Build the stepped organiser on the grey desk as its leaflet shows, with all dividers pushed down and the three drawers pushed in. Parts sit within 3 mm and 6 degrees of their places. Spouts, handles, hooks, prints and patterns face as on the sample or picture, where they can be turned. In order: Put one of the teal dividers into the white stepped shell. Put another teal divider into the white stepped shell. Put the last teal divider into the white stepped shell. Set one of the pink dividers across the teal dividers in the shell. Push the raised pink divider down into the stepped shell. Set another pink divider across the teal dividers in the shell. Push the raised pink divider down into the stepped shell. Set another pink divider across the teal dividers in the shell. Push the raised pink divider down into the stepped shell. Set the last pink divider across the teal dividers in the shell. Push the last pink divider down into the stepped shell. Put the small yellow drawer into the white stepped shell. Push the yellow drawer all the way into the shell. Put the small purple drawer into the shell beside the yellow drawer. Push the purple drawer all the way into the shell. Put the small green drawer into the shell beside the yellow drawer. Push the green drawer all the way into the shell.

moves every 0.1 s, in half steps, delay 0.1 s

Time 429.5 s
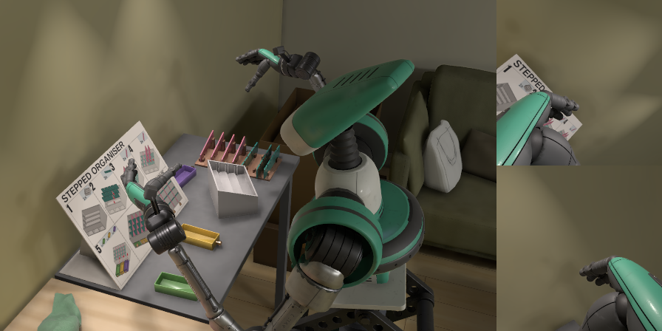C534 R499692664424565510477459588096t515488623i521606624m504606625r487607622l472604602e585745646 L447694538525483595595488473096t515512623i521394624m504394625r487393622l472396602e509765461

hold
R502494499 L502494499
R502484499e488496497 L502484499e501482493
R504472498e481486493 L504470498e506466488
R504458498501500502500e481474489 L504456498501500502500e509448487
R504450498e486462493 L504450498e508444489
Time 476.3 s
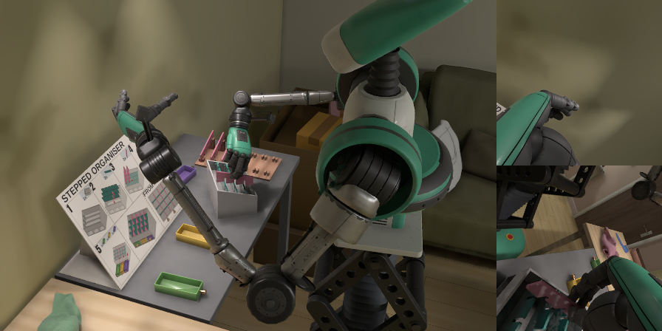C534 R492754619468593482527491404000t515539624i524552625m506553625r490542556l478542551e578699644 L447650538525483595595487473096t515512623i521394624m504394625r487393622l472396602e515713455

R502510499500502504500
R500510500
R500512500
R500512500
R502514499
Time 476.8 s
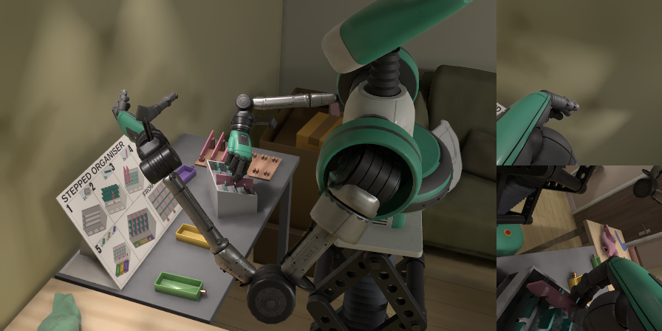C534 R492756619465592482526491404000t515539624i524552625m506553625r490542556l478542551e580700644 L447650537525483595595487473096t515512623i521394624m504394625r487393622l472396602e515713455

R502514499
R500514500
R500514500
R500514500
R500512500
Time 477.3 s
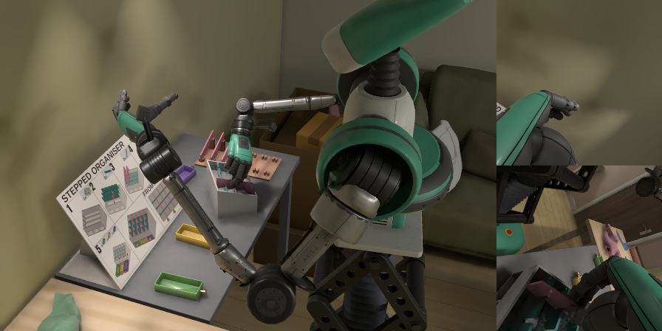C534 R492760619465592482526491404000t515539624i524552625m506553625r490542556l478542551e580701643 L447650538525483595595487473096t515512623i521394624m504394625r487393622l472396602e515713455

R500512500
R500510500
R500508500
R500508500
hold
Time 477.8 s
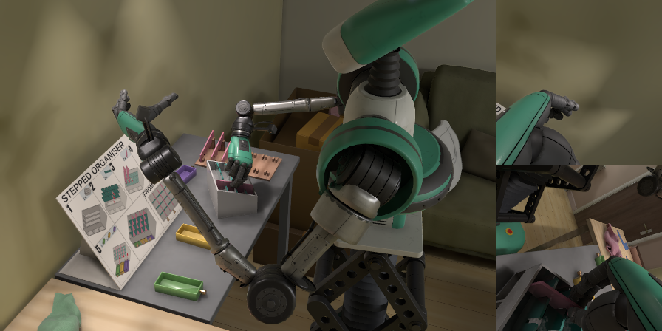C534 R493761619465592482526491404000t515538624i524552625m506553625r490542556l478542551e579702642 L447650537525483595595487473096t515512623i521394624m504394625r487393622l472396602e515713455

hold
Rt502513496i498494498m499493497
R500504500t501504499i500498499m500498499
Rt500499500i500501500m500501500
R498502501t500499500i500502500m500502500
Rt500499500i500503500m500502500
R500498500t500498500i500503500m500503500
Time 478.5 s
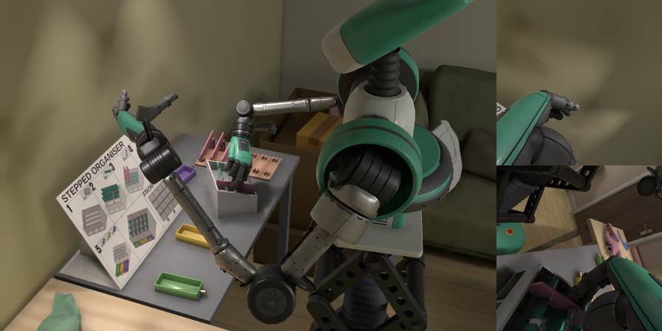C534 R492761619465592482526491404002t515536625i524552625m506554626r490542556l478542551e579702642 L447650537525483595595487473096t515512623i521394624m504394625r487393622l472396602e515713455

R500488500t500494500i501509501m500508500r500499502l500499501
R500476500i500509501m500507500r500499504l501498503
R500466500499500498500t500497500i500506501l501498506
R501464497496500497500i500502500r500499507l500499504
R498474492490500498500
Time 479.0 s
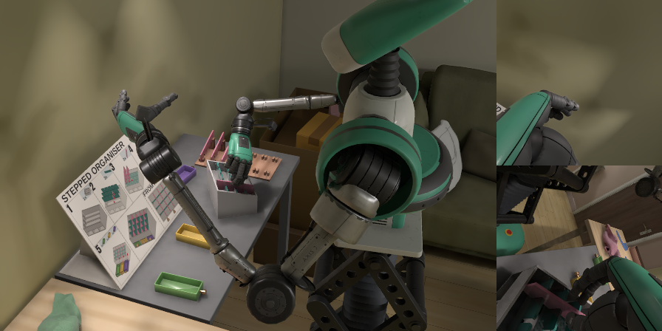C534 R493757619466592482526491404016t514531625i524562626m506562626r490541559l479540554e580700643 L447650538525483595595487473096t515512623i521394624m504394625r487393622l472396602e515713455

R500488487483500497500l500500502
R499502485480500496500r500500502
R499506489484500494500
R499512494l500500502
R501514497497500499500
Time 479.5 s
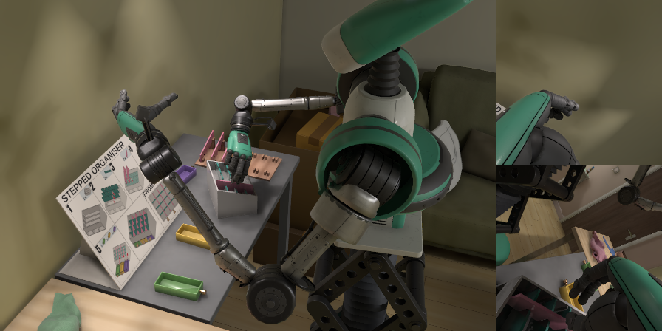C534 R493755616469590470526478406016t515531625i524562625m506562626r490540565l478540558e578703642 L447650538525483595595487473096t515512623i521394624m504394625r487393622l472396602e515713455

R502518499
R502520499t501500500l501499501
R500522500
R500524500t501500500
R499520498
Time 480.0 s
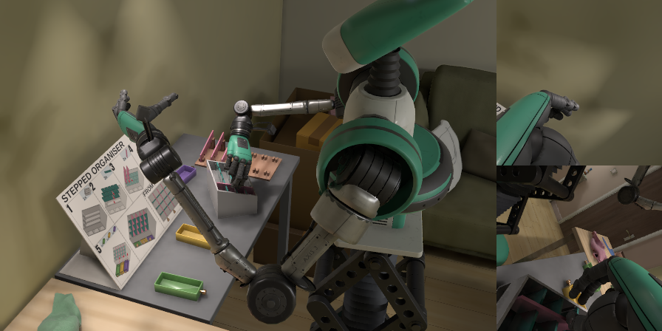C534 R493759616469590470526478406014t514533624i524562625m506562626r491540565l479539560e577704640 L447650538525483595595487473096t515512623i521394624m504394625r487393622l472396602e515713455

R499516498
R501516497t501497501
Rt502496501
hold
Rt504495502
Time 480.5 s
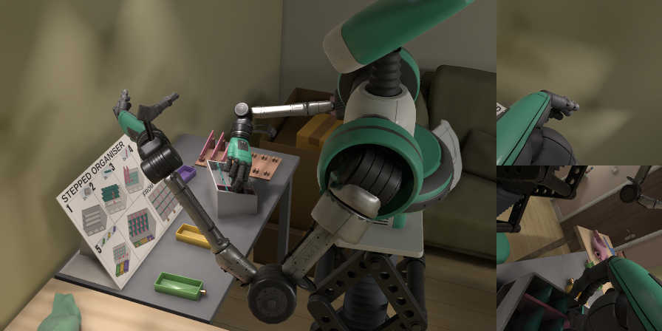C534 R493760616468590470526478406012t513535623i524562625m506562626r491540566l479539560e577704640 L447649538525483595595487473096t515512623i521394624m504394625r487393622l472396602e515713455

Rt504494502
R498506496
R498492496t504493503e498492505
R499480503499504498500t505493503
R497470512500514500500t503494502
R499470525500526500500t499501499
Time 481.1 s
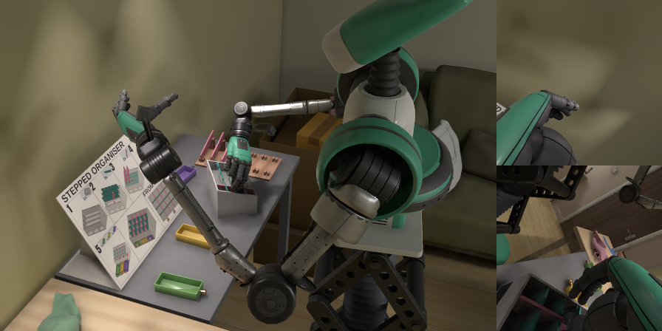C534 R493759616469590471525478406018t517529626i524562625m506562626r491540566l479539560e578703641 L447650537525483595595487473096t515512623i521394624m504394625r487393622l472396602e515713455

R499478536500534500500t497504499
R499488545502538499500
R496494548502540499500t499502499
R494494547502540499500
R496496546502540499500
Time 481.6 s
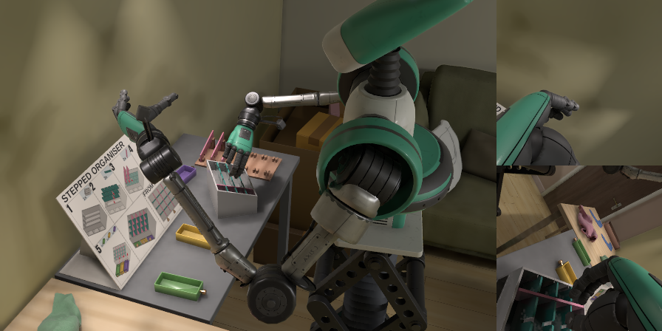C534 R492754626462591483494479402015t515531625i524562625m506562626r491540566l479539560e588698645 L447650538525483595595487473096t515512623i521394624m504394625r487393622l472396602e515713455

R496498546503538501500
R496500548504538498500
R496500548504540498500e528480507
R496500546502540499500e526480508
R495502545502540499500
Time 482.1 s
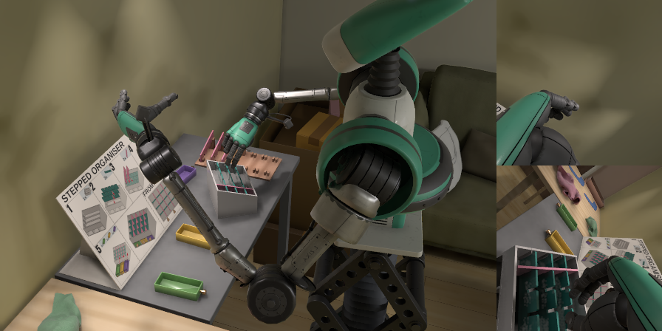C534 R490753637460591496465481408015t515531624i524562625m506562626r491540566l479539560e594695646 L447650538525483595595487473096t515512623i521394624m504394625r487393622l472396602e515713455

R495502545502540499500
R496500546504540498500
R494502547502538499500
R494502547502538499500
R496506546501540497500
